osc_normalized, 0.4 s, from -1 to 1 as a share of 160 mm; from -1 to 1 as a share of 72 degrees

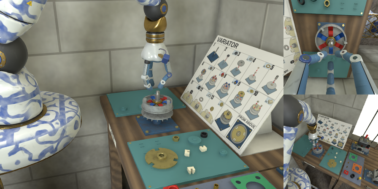R 488 90 939, 0 0 -100, -88 47 0, 27, tips 0 -19 147, 18 11 147, -22 12 148. Base. Camera 205 -702 1265, 26 88 -40, 96 -29 0

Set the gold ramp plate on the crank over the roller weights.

[0.001, 0.003, 0.008, 0.000, 0.000, 0.000, 0.70, 0.000, 0.000, 0.000, 0.000, 0.000, 0.000, 0.008, -0.002, -0.002, 0.000, 0.000, 0.000]
